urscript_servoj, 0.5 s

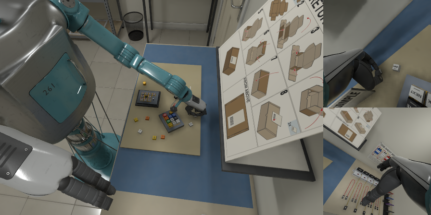R joints 126 54 -80 97 -92 97 -137, 472 -287 529, 0 0 -100, 100 0 0, 96, tips 15 -12 123, 21 106 124, 4 106 125. L joints 39 13 -33 66 5 -63 41, 603 204 18, 0 0 -100, -97 -23 0, 0, tips 17 -39 105, 19 -54 107, 7 -44 69. Torso joints 404. Base. Camera 628 -307 818, -20 52 -83, 95 32 -3
servoj([2.1959, 0.9440, -1.3914, 1.6923, -1.6043, 1.6887, -2.3998]) # right
rq_move(0) # right
set_thumb([0.015, -0.012, 0.123]) # right
set_index([0.021, 0.106, 0.124]) # right
set_middle([0.004, 0.106, 0.125]) # right
servoj([0.6891, 0.2252, -0.5733, 1.1535, 0.0817, -1.1013, 0.7231]) # left
rq_move(255) # left
set_thumb([0.017, -0.039, 0.105]) # left
set_index([0.019, -0.054, 0.107]) # left
set_middle([0.007, -0.044, 0.069]) # left
set_torso([0.404])
set_base([0.000, 0.000, 0.0000])

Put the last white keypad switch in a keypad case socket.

servoj([2.1951, 0.9447, -1.3917, 1.6946, -1.6046, 1.6880, -2.3984]) # right
servoj([0.6834, 0.2709, -0.5811, 1.2906, 0.1144, -1.2084, 0.7309]) # left
rq_move(254) # left
